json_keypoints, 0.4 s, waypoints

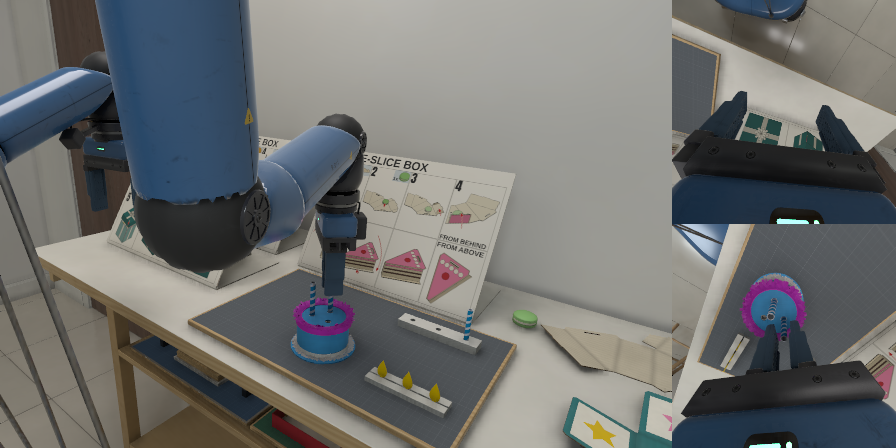R 431 -190 114, 0 0 -100, 84 54 0, 19. L 392 211 187, 0 0 -100, 0 100 0, 94. Base. Camera -149 -434 413, 88 37 -30, 40 -92 4
{"right": {"points": [430.4, -190.0, 234.4, 414.6, -200.2, 114.3, 447.1, -179.4, 114.4]}, "left": {"points": [392.4, 211.0, 306.9, 392.5, 268.1, 186.9, 392.3, 154.1, 186.8]}, "base": [0.0, 0.0, 0.000]}

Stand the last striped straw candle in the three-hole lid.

{"right": {"points": [431.4, -195.4, 263.5, 415.9, -205.7, 143.4, 448.3, -184.7, 143.6]}, "left": {"points": [392.9, 210.5, 306.8, 393.0, 267.6, 186.9, 392.8, 153.6, 186.8]}, "base": [0.6, -0.1, 0.000]}
